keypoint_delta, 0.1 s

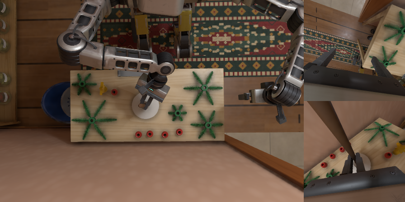R -54 905 -6, -36 67 -65, -87 0 48, 11. L 379 914 29, 0 100 0, -100 0 -7, 110. Camera 1836, -3 100 1, 100 3 0

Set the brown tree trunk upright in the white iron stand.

R500510500491500505509500495
